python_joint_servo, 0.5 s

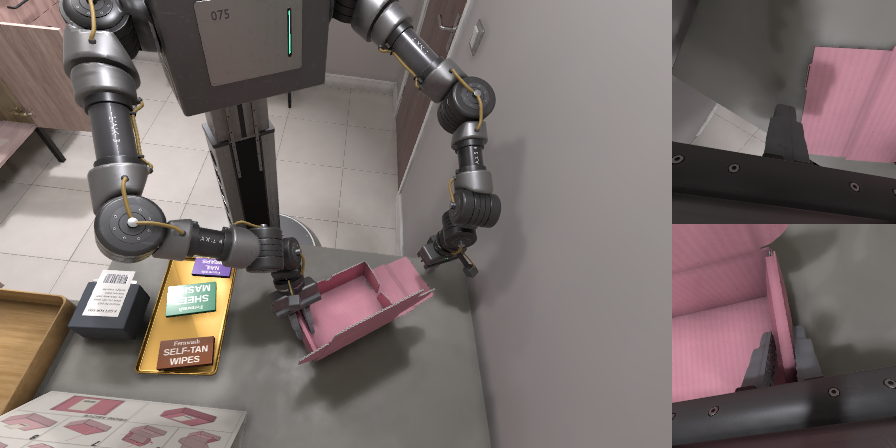R joints 65 16 -106 86 -41 -56 142, 590 -101 35, 62 0 -79, 0 -100 1, 20. L joints 72 23 -102 54 -67 -2 115, 592 287 32, -3 1 -100, -15 -99 -1, 0. Torso joints 865. Base. Camera 832 -240 874, -47 35 -81, 49 87 9
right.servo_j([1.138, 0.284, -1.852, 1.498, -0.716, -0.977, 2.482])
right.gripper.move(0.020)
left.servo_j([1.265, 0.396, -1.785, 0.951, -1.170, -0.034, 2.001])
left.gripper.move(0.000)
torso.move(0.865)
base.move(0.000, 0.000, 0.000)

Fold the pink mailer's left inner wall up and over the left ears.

right.servo_j([1.130, 0.260, -1.844, 1.464, -0.769, -0.990, 2.488])
right.gripper.move(0.012)
left.servo_j([1.248, 0.350, -1.845, 0.900, -1.118, -0.012, 2.014])
